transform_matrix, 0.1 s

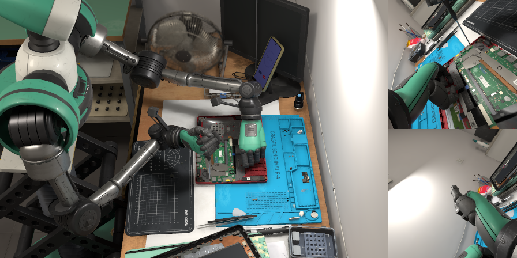R 494 -72 216, 93 14 34, 11 -99 11, 0, tips 54 100 77, 23 46 56, 5 45 53, -12 42 47, -29 41 43. L 555 -10 10, 0 1 -100, 6 100 1, 1, tips 18 -35 106, 18 -59 108, 7 -43 74, -10 -40 65, -21 -39 59. Base. Camera 439 -1183 1246, -2 73 -68, 100 -3 -6
right matrix: -0.355 0.108 0.929 0.494 0.068 -0.988 0.141 -0.072 0.933 0.113 0.343 0.216; gripper: 0.000; thumb: 0.054 0.100 0.077; index: 0.023 0.046 0.056; middle: 0.005 0.045 0.053; ring: -0.012 0.042 0.047; little: -0.029 0.041 0.043
left matrix: -0.998 0.059 -0.004 0.555 0.059 0.998 0.012 -0.010 0.005 0.012 -1.000 0.010; gripper: 0.001; thumb: 0.018 -0.035 0.106; index: 0.018 -0.059 0.108; middle: 0.007 -0.043 0.074; ring: -0.010 -0.040 0.065; little: -0.021 -0.039 0.059
base: 0.000 0.000 0.000

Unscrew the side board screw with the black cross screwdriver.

right matrix: -0.369 0.286 0.884 0.491 0.002 -0.951 0.308 -0.064 0.929 0.116 0.350 0.213; thumb: 0.055 0.100 0.077; index: 0.023 0.048 0.055; middle: 0.005 0.047 0.052; ring: -0.013 0.043 0.047; little: -0.029 0.042 0.043
left matrix: -0.998 0.058 -0.008 0.555 0.057 0.998 0.020 -0.009 0.009 0.020 -1.000 0.004; gripper: 0.003; index: 0.016 -0.063 0.111; middle: 0.006 -0.044 0.075; ring: -0.010 -0.040 0.066; little: -0.021 -0.038 0.059
